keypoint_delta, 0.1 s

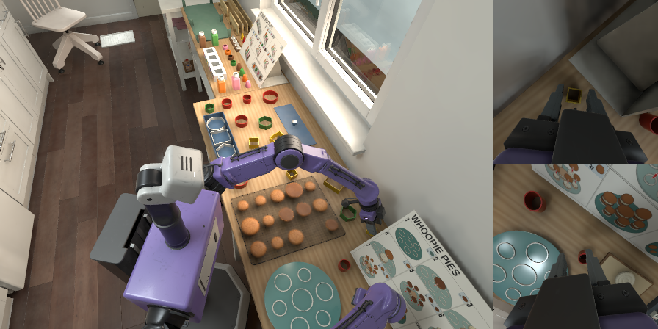R 374 986 178, 8 98 16, 89 0 -46, 38. L 508 1023 463, 41 87 -28, -57 0 -82, 46. Base. Camera 1928, 0 80 60, 100 0 0

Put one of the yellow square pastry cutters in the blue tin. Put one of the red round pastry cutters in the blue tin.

R504502482487500493496500515 B500500500
